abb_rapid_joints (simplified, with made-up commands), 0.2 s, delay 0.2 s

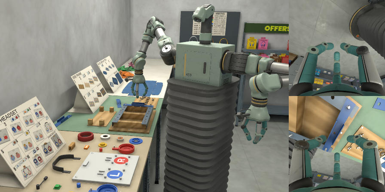R joints 49 138 -116 134 -116 35 -41, -29 -514 122, 0 0 -100, -87 -48 0, 62, tips 0 -39 147, 33 19 146, -33 20 146. L joints 106 86 -111 130 -125 103 -78, 314 410 188, 0 0 -100, 0 -100 0, 21, tips 0 19 146, 16 -9 147, -16 -9 147. Torso joints 432. Base. Camera 1463 742 702, -75 -60 -29, -63 78 1
T_ROB_R: MoveAbsJ [49.0,138.3,-116.3,133.7,-115.5,35.4,-41.2], v10, fine, tool0;
T_ROB_R: g_MoveTo 61.7;
T_ROB_R: Set_thumb [0.0,-39.5,146.8];
T_ROB_R: Set_index [33.3,19.0,146.3];
T_ROB_R: Set_middle [-33.3,19.9,146.4];
T_ROB_L: MoveAbsJ [105.5,86.2,-110.8,130.0,-124.8,103.0,-78.4], v10, fine, tool0;
T_ROB_L: g_MoveTo 21.1;
T_ROB_L: Set_thumb [0.0,19.0,146.5];
T_ROB_L: Set_index [15.9,-9.1,146.5];
T_ROB_L: Set_middle [-15.9,-9.0,146.6];
Set_torso [432.3];
Set_base [0.0,0.0,0.0];

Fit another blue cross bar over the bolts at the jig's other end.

T_ROB_R: MoveAbsJ [49.1,138.5,-117.2,132.9,-114.2,34.1,-42.7], v80, fine, tool0;
T_ROB_R: g_MoveTo 61.9;
T_ROB_R: Set_thumb [0.0,-39.3,146.8];
T_ROB_R: Set_index [33.5,19.1,146.3];
T_ROB_R: Set_middle [-33.0,20.0,146.6];
T_ROB_L: MoveAbsJ [105.9,86.8,-110.6,131.4,-125.3,103.7,-77.9], v200, fine, tool0;
T_ROB_L: g_MoveTo 21.2;
T_ROB_L: Set_thumb [0.0,19.4,147.2];
T_ROB_L: Set_index [16.3,-9.2,146.7];
T_ROB_L: Set_middle [-16.3,-9.1,146.7];
Set_base [-21.0,-15.3,3.2];
